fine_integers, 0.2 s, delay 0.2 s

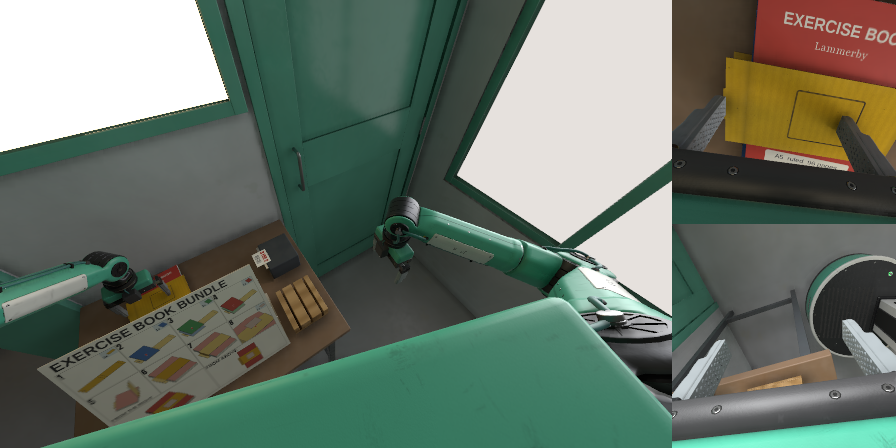R 430 -254 179, 0 0 -100, -98 -17 0, 110. L 558 505 42, -5 9 -99, 41 -91 -10, 110. Base. Head -15 50. Camera 129 -19 787, 61 -16 -77, -25 -97 0
42975,-25352,17932,24023,-20166,-27,11000,55799,50469,4240,-29753,-6364,386,10963,0,0,0,-2533,8805

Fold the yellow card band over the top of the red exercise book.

42941,-25352,17944,24021,-20164,-32,11000,55667,50623,2919,-30569,-6544,108,11000,-1,3,1,-2533,8805
